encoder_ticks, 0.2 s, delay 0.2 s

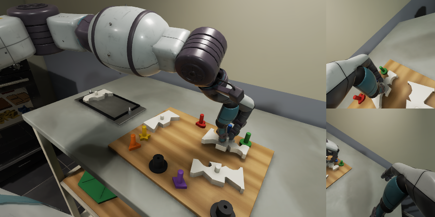R joints 10 66 83 126 80 -114 25, 384 -623 231, 1 0 -100, 94 -34 0, 119, tips 21 -14 152, 30 130 154, 6 130 155. L joints 135 1 -91 103 65 -68 64, 590 -350 57, 1 0 -100, -71 70 0, 0, tips 21 -43 153, 24 -71 155, 8 -54 81. Torso joints 278. Camera 175 -281 362, 83 24 -51, 29 -96 3
2159,2804,2997,3480,2958,749,2332,119,21,-14,152,30,130,154,6,130,155,3588,2062,1007,3219,2792,1273,2779,0,21,-43,153,24,-71,155,8,-54,81,278

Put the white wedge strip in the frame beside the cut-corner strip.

2159,2802,2996,3482,2956,750,2331,119,21,-14,152,30,130,154,6,130,155,3620,2135,1014,3285,2796,1196,2898,0,22,-51,151,25,-63,153,8,-55,79,279
